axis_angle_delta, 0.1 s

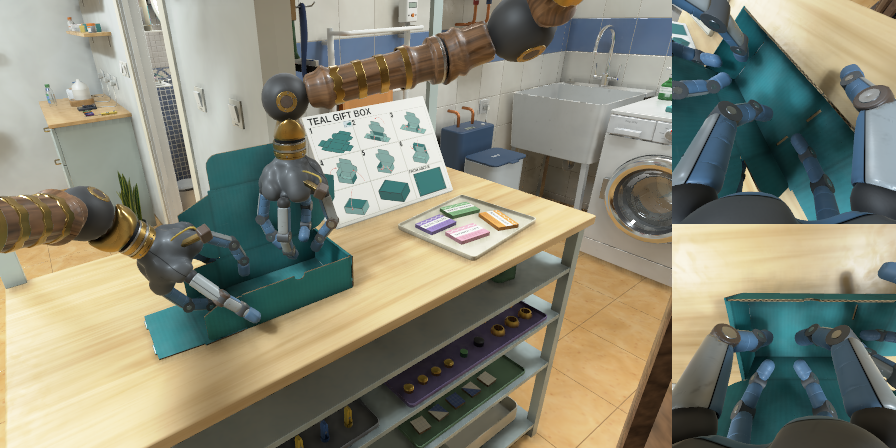R 618 -31 959, -1 0 -100, 74 67 0, 50, tips 0 -35 179, 35 0 179, 0 35 179, -35 0 179. L 626 118 914, -3 -69 -72, -100 5 0, 195, tips 0 109 179, 35 0 179, 0 -110 179, -29 0 179. Base. Camera -68 329 1377, 75 -49 -44, -57 -82 -4

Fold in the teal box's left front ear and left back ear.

right position: -0.1 0.4 -2.8; rotation: -0.77 -0.55 -0.33 0.4; gripper: 5.1; thumb: 0.0 -0.1 0.0; index: 0.0 0.0 0.0; middle: 0.0 0.0 0.0; ring: 0.0 0.0 0.0
left position: 0.0 1.9 0.0; rotation: 1.00 0.01 0.03 1.9; thumb: 0.0 0.6 -0.2; index: 0.0 0.0 0.0; middle: 0.0 0.0 0.0; ring: 0.0 0.0 0.0
base: 0.0 0.0 0.0
